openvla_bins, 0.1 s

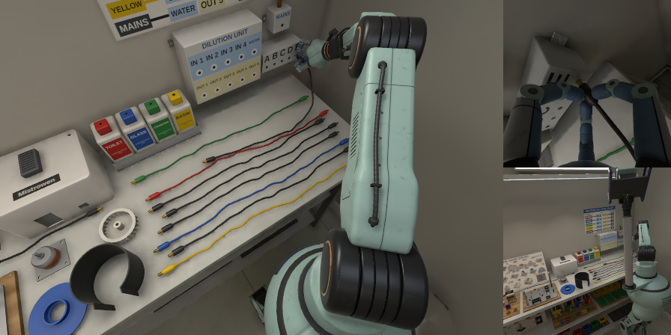R 187 -422 942, -45 -22 86, 37 84 41, 13, tips 0 -13 130, 15 7 131, -13 6 131. Base. Head -32 58. Camera 695, 0 -53 -85

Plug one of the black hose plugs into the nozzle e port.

128 128 128 128 128 128 1 128 129 127 129 128 129 127 127 129 128 128 128 128 128
